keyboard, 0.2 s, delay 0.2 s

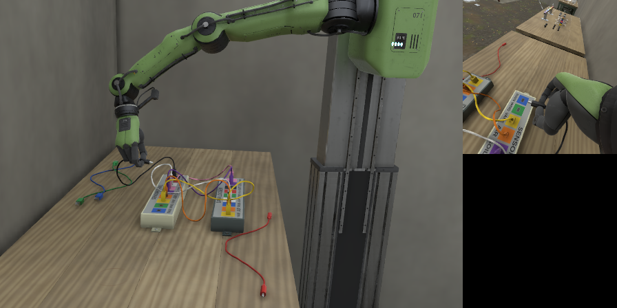R -229 386 1228, 28 94 17, -7 20 -98, 1, tips 18 35 106, 18 57 108, 7 45 62, -10 43 55. Base. Camera 543, 1 27 96, 100 -4 0

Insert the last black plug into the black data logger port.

> d19 w9 k5 q10 l1 x1
